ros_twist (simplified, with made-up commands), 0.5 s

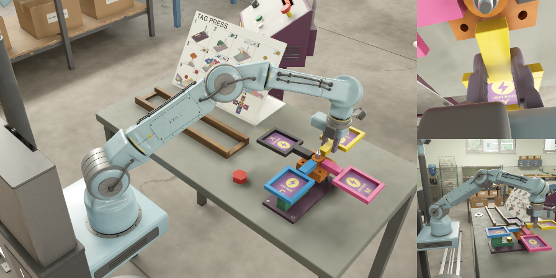R 594 -386 114, 0 0 -100, -1 100 0, 23. Base. Camera -394 -836 952, 56 55 -62, 70 -72 0

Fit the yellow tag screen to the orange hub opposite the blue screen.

twist: {linear: {x: 0.000, y: 0.000, z: -0.029}, angular: {x: 0.00, y: 0.00, z: 0.00}}
gripper: {position: 0.013}
cmd_vel: {linear: {x: 0.000, y: 0.000}, angular: {z: 0.000}}
